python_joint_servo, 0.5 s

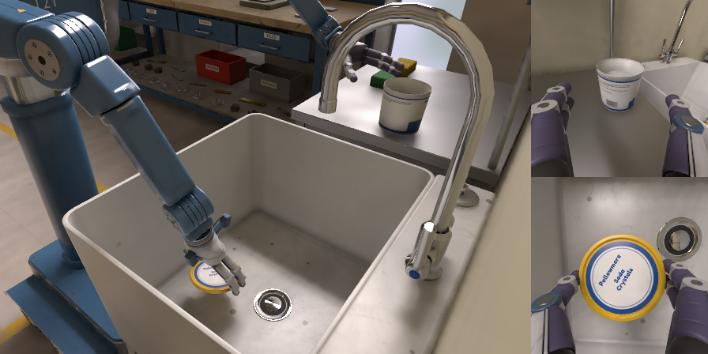R joints 86 -17 58 29 -29 -12, 553 -10 631, -4 25 -97, 100 7 -2, 108, tips 0 -61 147, 12 65 148, -12 65 148. L joints 123 63 71 68 -54 -49, 641 532 962, 88 -42 -22, -43 -90 0, 126, tips 0 75 145, 12 -74 147, -12 -74 147. Torso joints 718. Camera 989 -414 1297, -49 66 -57, 80 60 1
right.servo_j([1.509, -0.305, 1.005, 0.499, -0.503, -0.202])
right.gripper.move(0.108)
right.move_thumb(0.000, -0.061, 0.147)
right.move_index(0.012, 0.065, 0.148)
right.move_middle(-0.012, 0.065, 0.148)
left.servo_j([2.146, 1.108, 1.241, 1.192, -0.947, -0.862])
left.gripper.move(0.126)
left.move_thumb(0.000, 0.075, 0.145)
left.move_index(0.012, -0.074, 0.147)
left.move_middle(-0.012, -0.074, 0.147)
torso.move(0.718)

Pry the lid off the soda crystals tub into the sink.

right.servo_j([1.292, -0.276, 0.774, 0.343, -0.489, -0.086])
right.gripper.move(0.093)
right.move_thumb(0.000, -0.024, 0.145)
right.move_index(0.012, 0.037, 0.150)
right.move_middle(-0.012, 0.036, 0.151)
left.servo_j([2.140, 1.105, 1.238, 1.199, -0.952, -0.863])
